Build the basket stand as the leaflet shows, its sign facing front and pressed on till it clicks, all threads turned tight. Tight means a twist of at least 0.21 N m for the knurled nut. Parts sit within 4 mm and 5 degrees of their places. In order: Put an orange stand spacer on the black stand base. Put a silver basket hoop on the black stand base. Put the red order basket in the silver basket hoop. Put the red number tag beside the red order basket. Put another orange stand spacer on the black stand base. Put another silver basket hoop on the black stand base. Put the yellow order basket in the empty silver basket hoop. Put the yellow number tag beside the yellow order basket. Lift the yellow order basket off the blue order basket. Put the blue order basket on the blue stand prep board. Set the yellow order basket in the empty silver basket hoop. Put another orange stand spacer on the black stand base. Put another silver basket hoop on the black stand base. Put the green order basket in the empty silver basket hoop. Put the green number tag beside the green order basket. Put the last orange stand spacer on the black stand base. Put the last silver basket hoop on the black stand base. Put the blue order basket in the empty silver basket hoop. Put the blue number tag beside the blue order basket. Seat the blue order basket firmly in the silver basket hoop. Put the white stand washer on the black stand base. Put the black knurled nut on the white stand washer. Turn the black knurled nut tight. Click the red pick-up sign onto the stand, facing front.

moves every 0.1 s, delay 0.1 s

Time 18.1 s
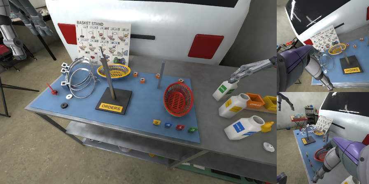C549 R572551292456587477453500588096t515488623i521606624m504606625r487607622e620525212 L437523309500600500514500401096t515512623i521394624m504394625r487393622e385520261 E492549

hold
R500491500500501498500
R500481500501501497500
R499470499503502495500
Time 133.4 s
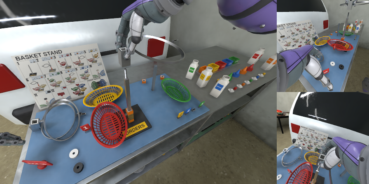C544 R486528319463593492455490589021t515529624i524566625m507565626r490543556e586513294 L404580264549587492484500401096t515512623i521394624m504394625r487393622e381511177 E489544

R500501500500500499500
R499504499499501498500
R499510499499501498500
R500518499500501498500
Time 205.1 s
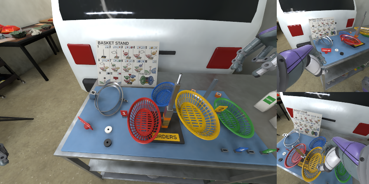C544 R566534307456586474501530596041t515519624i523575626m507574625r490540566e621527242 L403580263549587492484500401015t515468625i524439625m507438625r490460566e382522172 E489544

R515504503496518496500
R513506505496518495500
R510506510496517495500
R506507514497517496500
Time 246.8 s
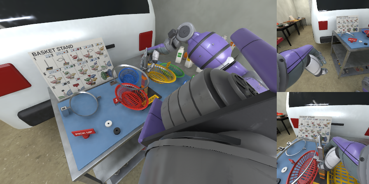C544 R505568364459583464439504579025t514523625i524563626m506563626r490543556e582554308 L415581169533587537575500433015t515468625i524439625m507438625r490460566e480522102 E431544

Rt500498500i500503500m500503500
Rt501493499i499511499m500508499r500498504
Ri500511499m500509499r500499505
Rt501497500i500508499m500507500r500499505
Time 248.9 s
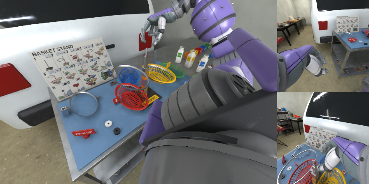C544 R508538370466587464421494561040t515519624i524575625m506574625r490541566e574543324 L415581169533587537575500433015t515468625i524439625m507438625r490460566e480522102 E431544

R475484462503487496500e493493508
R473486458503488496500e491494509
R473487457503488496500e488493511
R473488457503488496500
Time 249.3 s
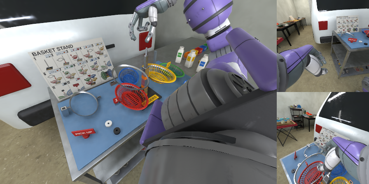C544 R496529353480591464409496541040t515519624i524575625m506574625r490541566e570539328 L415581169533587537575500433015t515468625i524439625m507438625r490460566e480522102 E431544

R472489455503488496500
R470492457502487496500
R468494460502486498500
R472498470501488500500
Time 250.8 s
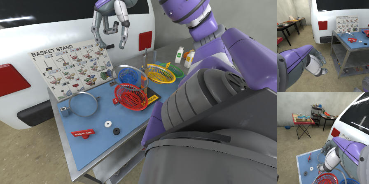C544 R477525326496594467401500512040t515519624i524575625m506574625r490541566e558531338 L415581170533587537575500433015t515468625i524439625m507438625r490460566e480522103 E431544

B484479485
B480475482
B477471479
B474468477
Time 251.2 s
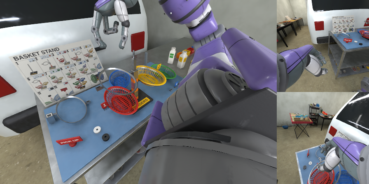C544 R477525326496594467401500512040t515519624i524575625m506574625r490541566e558531338 L415581170534587537575500433015t515468625i524439625m507438625r490460566e480522102 E431544

B473466475
B472465474
B472465474
B472466475
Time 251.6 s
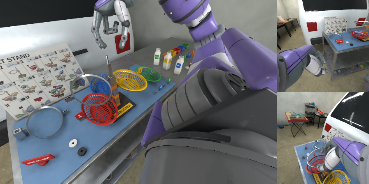C544 R477525326496594466401500512040t515519624i524575625m506574625r490541566e557531338 L415581169533587537575500433015t515468625i524439625m507438625r490460566e480522102 E431544

B473467475
B475468476
B478472479
B480476482
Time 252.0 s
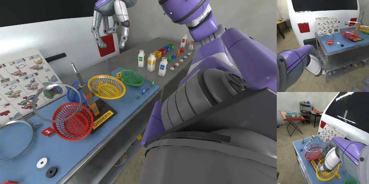C544 R476525326496594466401500512040t515519624i524575625m506574625r490541566e557531338 L415581169533587537575500433015t515468625i524439625m507438625r490460566e479522102 E431544

B484480485
B487484488
B491489492
B496494496
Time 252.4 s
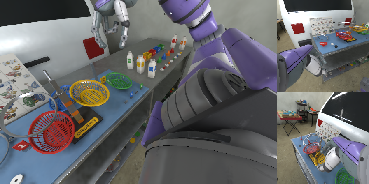C544 R476525326496594466401500512040t515519624i524575625m506574625r490541566e557531338 L415581169533587537575500433015t515468625i524439625m507438625r490460566e479522102 E431544

hold
hold
hold
hold
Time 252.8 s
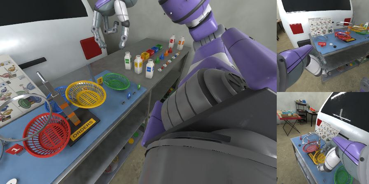C544 R477525326496594466401500512040t515519624i524575625m506574625r490541566e557531338 L415581169533587537575500433015t515468625i524439625m507438625r490460566e480522102 E431544

hold
hold
hold
R496507508500496501500t500503500i500497500m500496500
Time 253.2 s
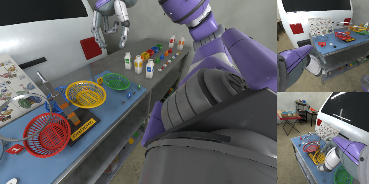C544 R477525326496594466401500512040t515519624i524575625m506574625r490541566e557531338 L415581169533587537575500433015t515468625i524439625m507438625r490460566e480522102 E431544

R492515518501492502500t500504500i500492500m500495500
R487524527502488502500t500504500i500491500m500495500
R484530533503485503500t500504500i500496500m500495500
R486531533504483503500t500504500i500497500m500495500
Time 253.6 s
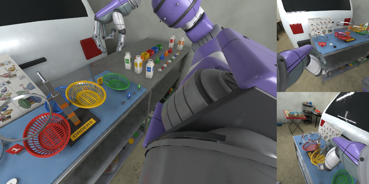C544 R472533335498595468400497498030t515523624i524567625m506569625r490541566e557531338 L415581169533587537575500433015t515468625i524439625m507438625r490460566e480522102 E431544

R490530531506483502500
R493529528507483501500t500504500i500498500
R495529526508483501500t500502500m500498500
R496528524509483501500t501509498i500496499m500495498r500500498
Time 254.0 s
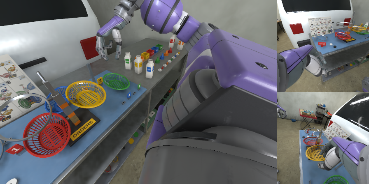C544 R469546349503597475404496472023t515527624i524565625m506565625r490541566e551529341 L415581169533587537575500433015t515468625i524439625m507438625r490460566e480522102 E431544

R496529524509483501500t500501500i501500500m500499500r500500501
R494530523508484501500i500501500m500501500
R491533523508483502500i500502501m500503501
R488534522507484502500
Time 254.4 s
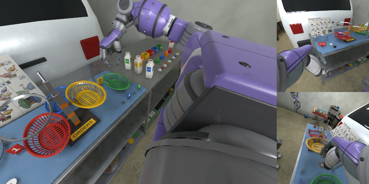C544 R466560360506599488415499448020t515529624i524565625m506564625r490541566e544528344 L415581169533587537575500433015t515468625i524439625m507438625r490460566e480522102 E431544

R485537522506484502500
R483538520505484503500
R480541520504484503500
R478542519503484503500e455505504
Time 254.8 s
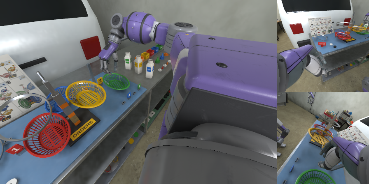C544 R460577369504600497430501428021t515529624i524565626m506565625r490541566e532529347 L415581169533587537575500433015t515468625i524439625m507438625r490460566e480522102 E431544

R478542518503485503500e451508501
R484539514503489503500e461511498
R492535507502494501500
R497521503
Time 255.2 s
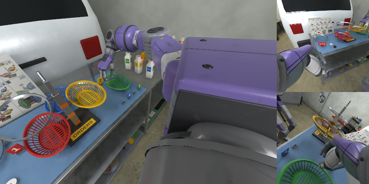C544 R452594376501600500445500416021t515529624i524565626m506565625r490541566e512533348 L415581169533587537575500433015t515468625i524439625m507438625r490460566e480522102 E431544

hold
R500500500
hold
R500501500
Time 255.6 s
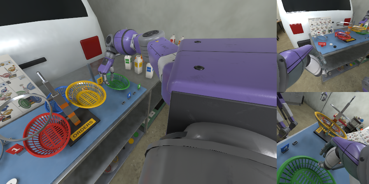C544 R451598377501600501446501416021t515529624i524565626m506565625r490541566e509535347 L415581169533587537575500433015t515468625i524439625m507438625r490460566e480522102 E431544

R500504500
R500509500
R500514501
R499518501
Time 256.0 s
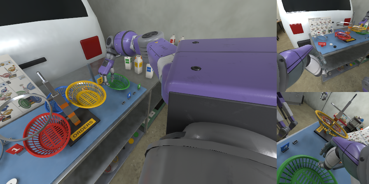C544 R451601377501600501446501416021t515529624i524565626m506565625r490541566e508536347 L415581169533587537575500433015t515468625i524439625m507438625r490460566e480522102 E431544

R499518500501500501500
R500514500
R501509500
R500506500
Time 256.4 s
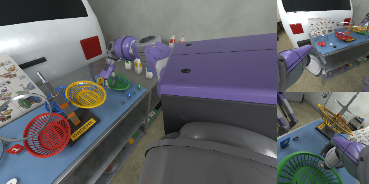C544 R451607377500600501446501416021t515529624i524565626m506565625r490541566e507539346 L415581169533587537575500433015t515468625i524439625m507438625r490460566e480522102 E431544

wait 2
R500500500
hold
Rt500503500i500496500m500497500
Rt500505500i500494500m500495500
Rt500505500i500494500m500495500
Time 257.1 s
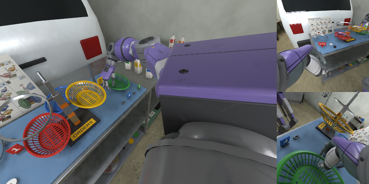C544 R451609377500600502446501416020t515529624i524564626m506564625r490541566e506540346 L415581169533587537575500433015t515468625i524439625m507438625r490460566e480522102 E431544

Rt500504500i500494500m500495500
Rt500504500i500494500m500495500
Rt500504500i500494500m500495500
Rt500504500i500493499m500495500
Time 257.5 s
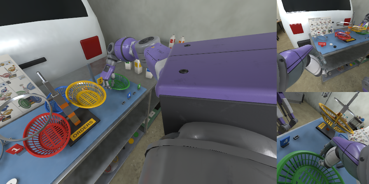C544 R451609377500600502446501416009t515534624i524558626m506559625r490541566e506540346 L415581169533587537575500433015t515468625i524439625m507438625r490460566e480522102 E431544

Rt500504500m500495500
Rt500504499i499496499m500498499r500500499
Rt501513495i498493497m500496497r500500497
Rt502521491i497489495m499492494
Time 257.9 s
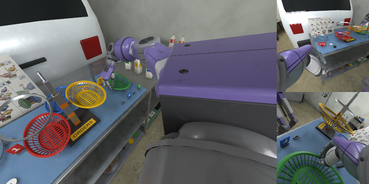C544 R451609377500600502446501416002t515536625i524553626m506554626r490541566e506540346 L415581169533587537575500433015t515468625i524439625m507438625r490460566e480522102 E431544

Rt502522491i497488495m499491495r500500497
Rt502521491i496488495m499490495r500500497
R500495500
R500489500r500500497
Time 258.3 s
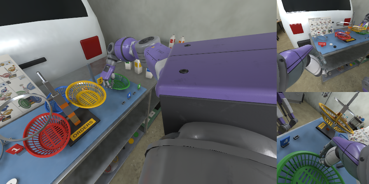C544 R451608377500600502446502416000t515539624i524553626m506553625r490541562e506540346 L415581169533587537575500433015t515468625i524439625m507438625r490460566e480522102 E431544

R500483500500500499500r500500497
R500479499501500498500
R499478498505500497500m499492496r500501497
R499479498508500495500
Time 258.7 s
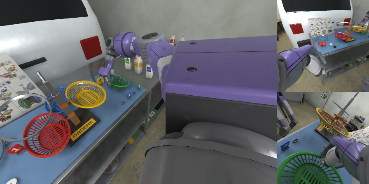C544 R451601377502600504446504416000t515539624i523551625m506552624r490541559e509537347 L415581169533587537575500433015t515468625i524439625m507438625r490460566e480522102 E431544

R499481498510500493500
R498483498513500491500t503521491i498490496r500501499
R498485497515500491500e506485501
R498485497515500491500
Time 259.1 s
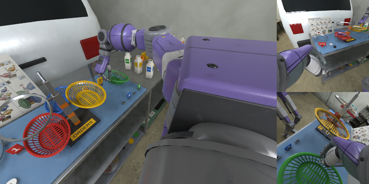C544 R451593376513597521448525419000t514539624i523551625m505552624r490542557e513531348 L415581169533587537575500433015t515468625i524439625m507438625r490460566e480522102 E431544

R498485497514500490500
R498485497514500490500
R498485497515500490500
R499486498515500491500
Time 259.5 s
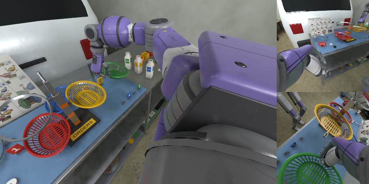C544 R451586376527587542453550427000t514538624i523551625m505552624r490542556e513526348 L415581169533587537575500433015t515468625i524439625m507438625r490460566e480522102 E431544

R499489498512500493500
R499492498508500495500
hold
R500499500501500499500
